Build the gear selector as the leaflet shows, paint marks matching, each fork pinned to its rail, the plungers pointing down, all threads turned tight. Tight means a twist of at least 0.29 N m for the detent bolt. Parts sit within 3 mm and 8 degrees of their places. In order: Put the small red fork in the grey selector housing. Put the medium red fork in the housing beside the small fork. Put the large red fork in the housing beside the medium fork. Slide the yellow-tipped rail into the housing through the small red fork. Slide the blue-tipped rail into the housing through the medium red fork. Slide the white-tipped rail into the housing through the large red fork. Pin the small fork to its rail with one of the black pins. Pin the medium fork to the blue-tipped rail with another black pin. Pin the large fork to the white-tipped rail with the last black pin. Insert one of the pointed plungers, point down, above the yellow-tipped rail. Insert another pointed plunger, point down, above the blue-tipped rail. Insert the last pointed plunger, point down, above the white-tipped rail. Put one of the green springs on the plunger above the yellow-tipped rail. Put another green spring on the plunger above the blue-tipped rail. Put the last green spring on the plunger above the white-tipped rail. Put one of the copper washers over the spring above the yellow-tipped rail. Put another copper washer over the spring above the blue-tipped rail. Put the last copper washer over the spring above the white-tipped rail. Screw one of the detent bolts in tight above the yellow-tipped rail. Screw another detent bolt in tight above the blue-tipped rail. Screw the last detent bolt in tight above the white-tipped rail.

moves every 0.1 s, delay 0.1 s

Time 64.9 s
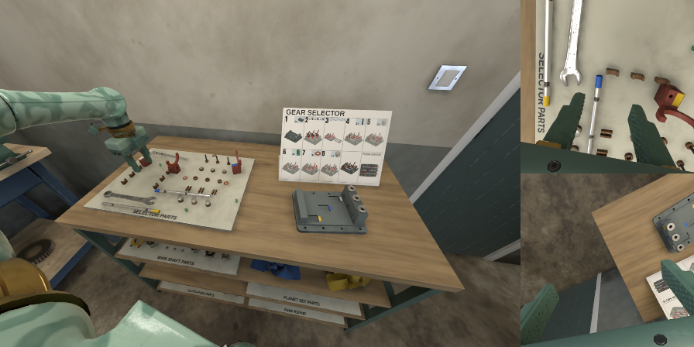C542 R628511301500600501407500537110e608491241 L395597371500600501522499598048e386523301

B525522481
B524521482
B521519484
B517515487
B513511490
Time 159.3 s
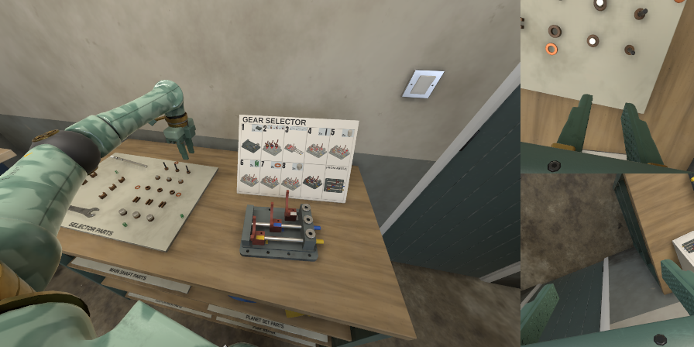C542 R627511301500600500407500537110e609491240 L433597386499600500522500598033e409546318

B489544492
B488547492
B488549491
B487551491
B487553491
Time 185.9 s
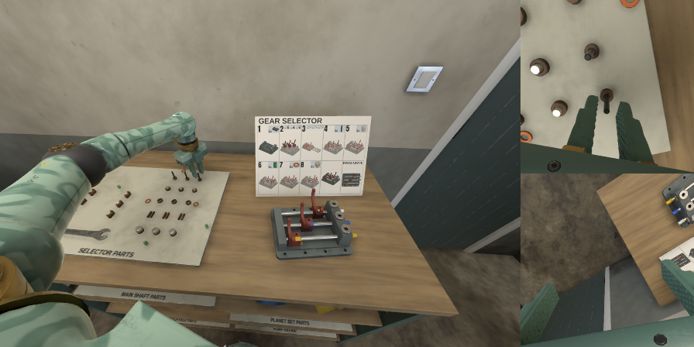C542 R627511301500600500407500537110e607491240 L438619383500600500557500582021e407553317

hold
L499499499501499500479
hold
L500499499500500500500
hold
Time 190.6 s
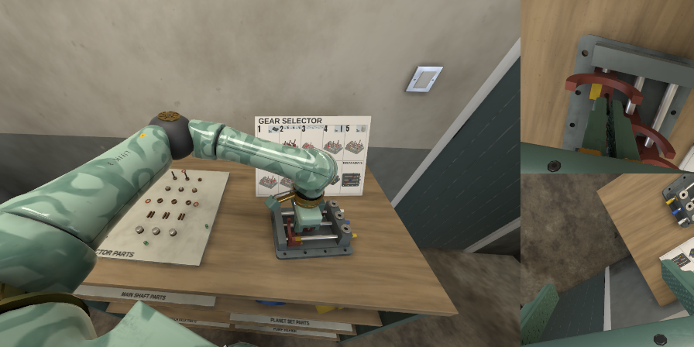C542 R627511301500600500407500537110e607491240 L528609313501600500494500600004e456542327

hold
hold
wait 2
L499500500
hold
hold
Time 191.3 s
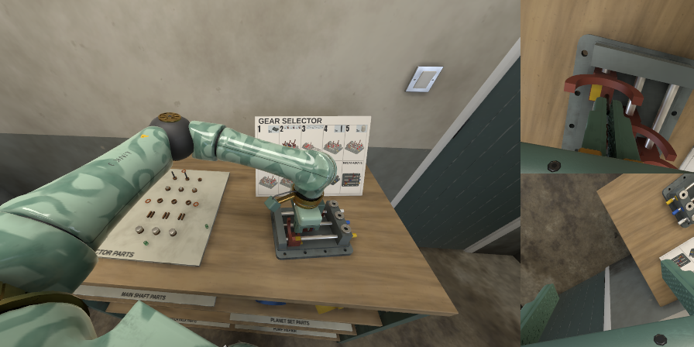C542 R627511301500600500407500537110e607491240 L527609314501600500494500600004e456542327

L499507499
L499514500
L499516500
L500513500
hold
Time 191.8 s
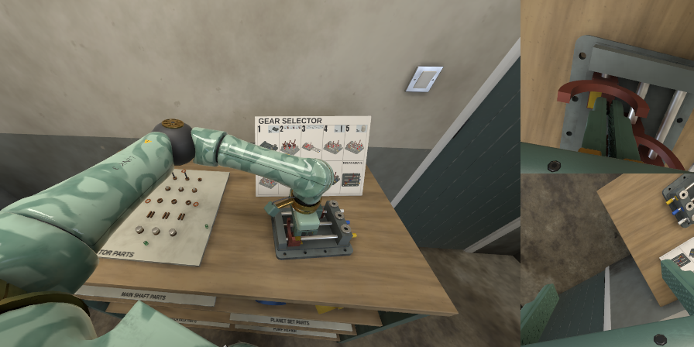C542 R627511301500600500407500537110e607491240 L527615313501600500495501600005e456546327

L499502500
hold
hold
L499501500500500500511
hold
hold
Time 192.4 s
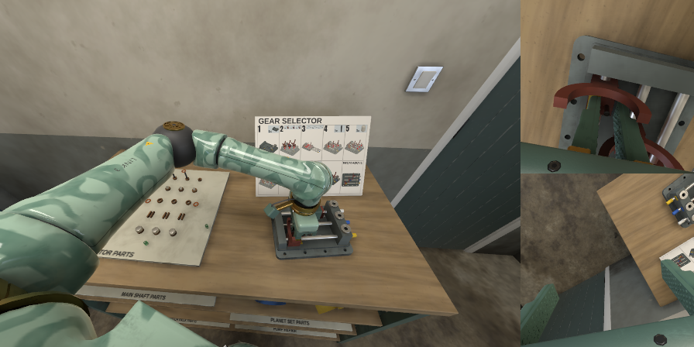C542 R627511301500600500407500537110e607491240 L527616314501600500495500600016e456546326

hold
L500492499
L500480499
L500465499
L500453499
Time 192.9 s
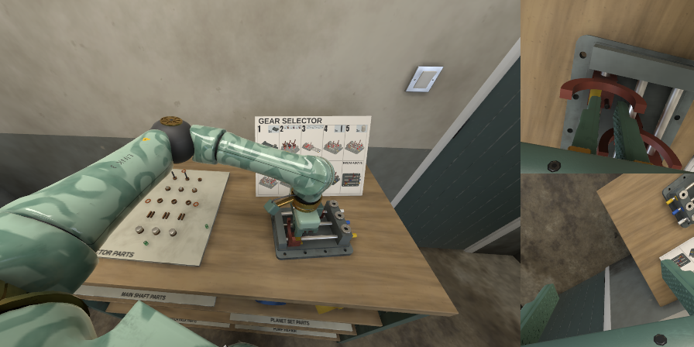C542 R627511301500600500407500537110e607491240 L527608313501600500494500600016e456541327

L490456505499500500506
L473471517499501500500
L460488526
L454496530500502500500
L453499530
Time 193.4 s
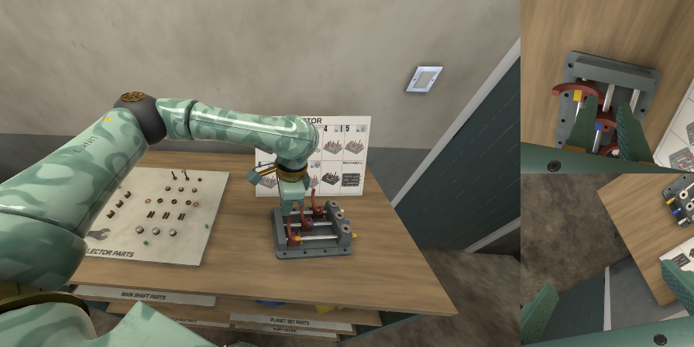C542 R627511301500600500407500537110e607491240 L515595322502600499496501600022e445533328

L453500529500502501500
L453500530500502501500
L452500530500502501500
L452500530
L453500530500502501500
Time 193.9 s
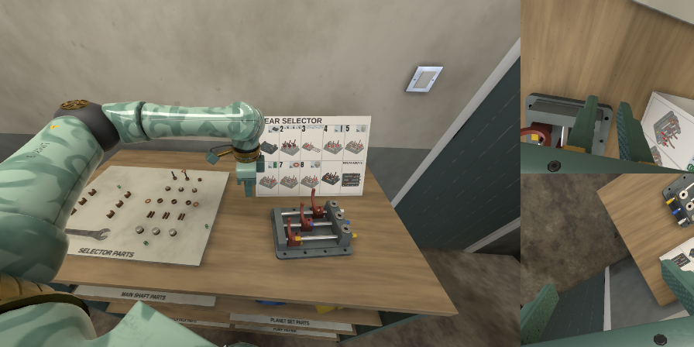C542 R627511301500600500407500537110e607491240 L488595340501600500499500600022e417536323

L453500530
L453500530500502500500
L453499530
L453499530500502501500
L453500530501502501500
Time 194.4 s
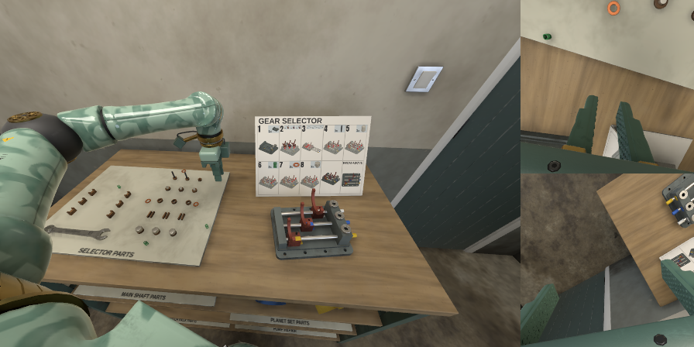C542 R627510301500600500407500537110e607491240 L463595357501600499503501600022e402538316

L454500530501502500500
L454499530
L453500530500501501500
L453500531501502501500
L454500530501502500500
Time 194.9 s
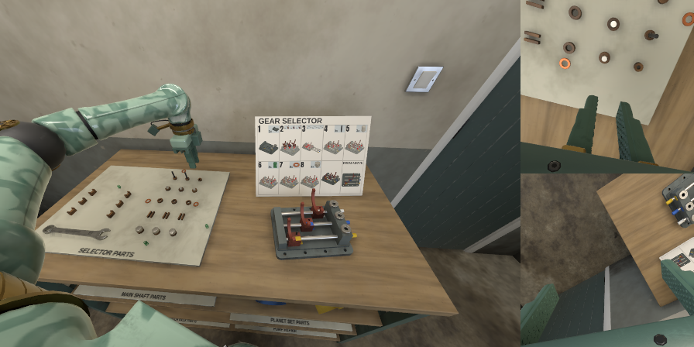C542 R627510301500600500407500537110e607491240 L438595373501600499506501600022e398540313

L459509527
L467525522501501501500
L479535515
L491534507
L499524502
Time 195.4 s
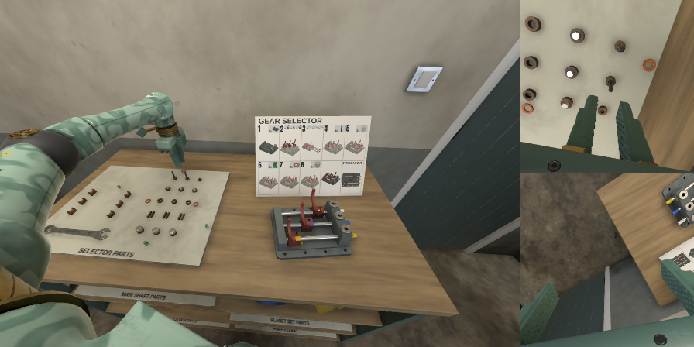C542 R628511301500600500407500537110e607491240 L423608383500600499508501600022e401545315

L501511500
hold
hold
hold
hold
L502510501
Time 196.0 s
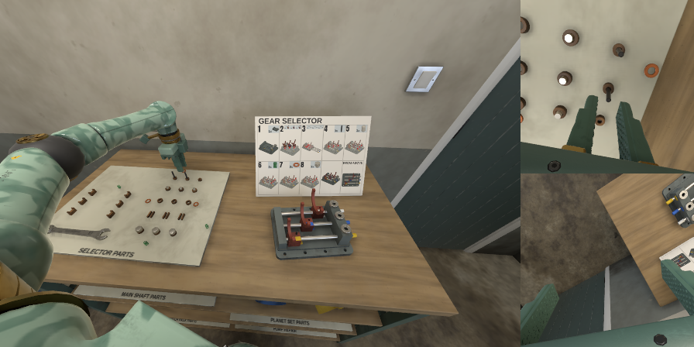C542 R627511301500600500407500537110e607491240 L423611384500600500508500600022e401547315

L503520502
L502520501
L501514500
L500507499
hold
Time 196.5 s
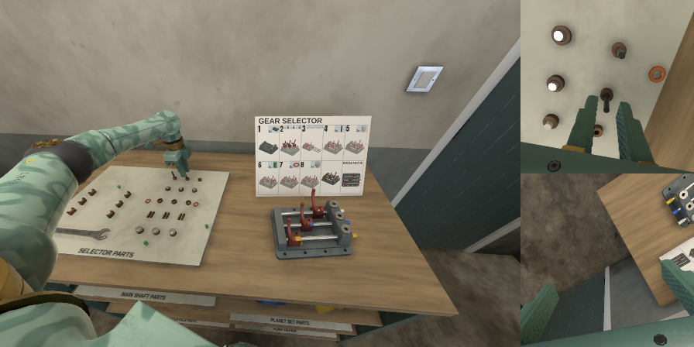C542 R627511301500600500407500537110e607491240 L424619384500600500508500600022e403550316

hold
hold
L500499500501500500478
hold
L500499499500500500500
hold
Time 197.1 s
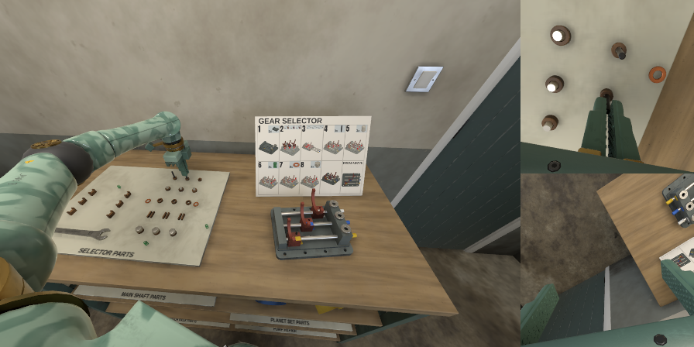C542 R627511301500600500407500537110e607491240 L424619384500600501508499600005e403550315

hold
hold
L500492500
L500483500
L500469499
L500458499
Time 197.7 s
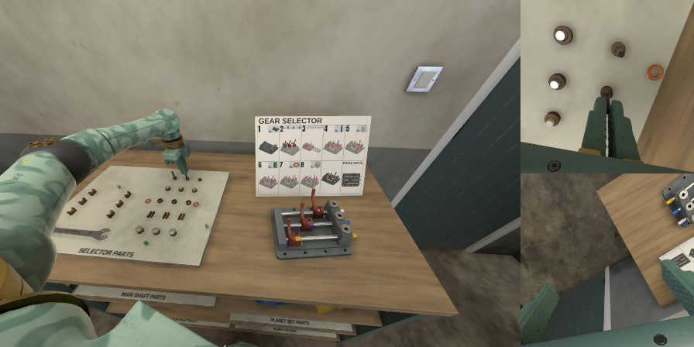C542 R627511301500600500407500537110e607491240 L424614384500600500508500600005e402548315

L500449498e495477499
L504448497
L516455491
L530466484499499500500
L541482479
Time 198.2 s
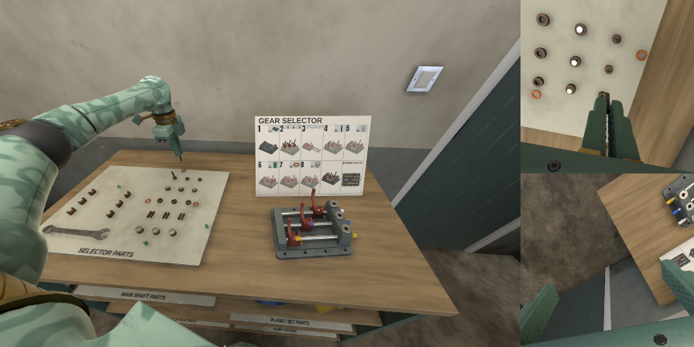C542 R627510301500600500407500537110e607490240 L429589382500600501508499600005e400537314

L548494476499499500500
L550500475499498500500
L551500474499498499500
L551500474499498499500
L550500474
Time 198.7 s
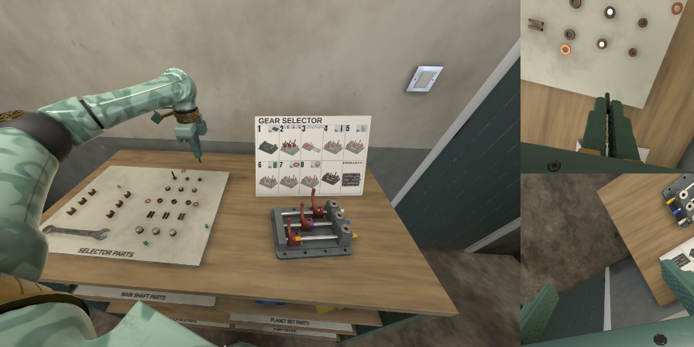C542 R627510301500600500407500537110e607490240 L454586369500600500505500600005e404536317

L550500475500499500500
L551500475500498499500
L550500475
L550500475499498500500
L549499475
